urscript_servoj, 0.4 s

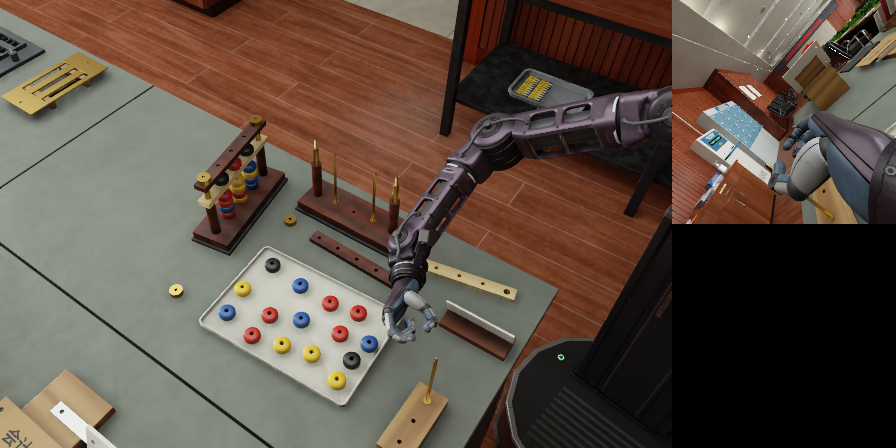R joints 25 58 -45 72 5 39 144, 542 -269 179, 24 97 1, 97 -24 0, 9, tips 14 24 91, 14 55 92, 6 37 62, -8 33 56, -17 33 50. Torso joints 718. Base. Camera 1006 22 1061, -45 -48 -75, -72 70 -1
servoj([0.4419, 1.0135, -0.7775, 1.2650, 0.0912, 0.6814, 2.5130])
rq_move(227)
set_thumb([0.014, 0.024, 0.091])
set_index([0.014, 0.055, 0.092])
set_middle([0.006, 0.037, 0.062])
set_ring([-0.008, 0.033, 0.056])
set_little([-0.017, 0.033, 0.050])
set_torso([0.718])
set_base([0.000, 0.000, 0.0000])

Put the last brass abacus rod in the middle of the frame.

servoj([0.5137, 0.9052, -0.8458, 1.0976, 0.0261, 0.7785, 2.5192])
set_thumb([0.015, 0.025, 0.091])
set_middle([0.005, 0.037, 0.062])
set_base([0.000, 0.000, 0.0004])
